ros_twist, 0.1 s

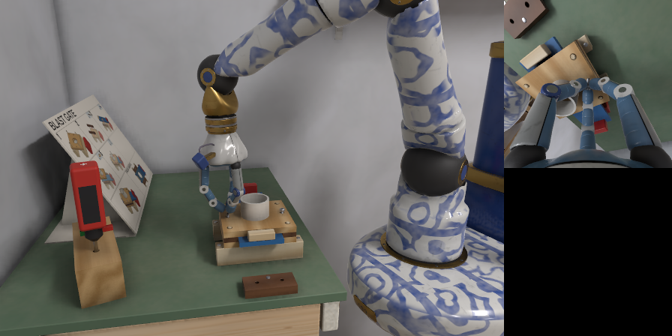R 408 -177 940, -2 3 -100, 26 -97 -4, 6, tips 0 -11 146, 9 6 146, -11 6 146. Base. Camera 639 493 1248, -37 -87 -31, -92 40 -1

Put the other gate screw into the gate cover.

twist: {linear: {x: 0.005, y: 0.002, z: -0.034}, angular: {x: 0.00, y: 0.00, z: 0.00}}
gripper: {position: 0.000}
thumb: {thumb_x: 0.000, thumb_y: 0.000, thumb_z: 0.000}
index: {index_x: 0.000, index_y: 0.000, index_z: 0.000}
middle: {middle_x: 0.000, middle_y: 0.000, middle_z: 0.000}
cmd_vel: {linear: {x: 0.000, y: 0.000}, angular: {z: 0.00}}
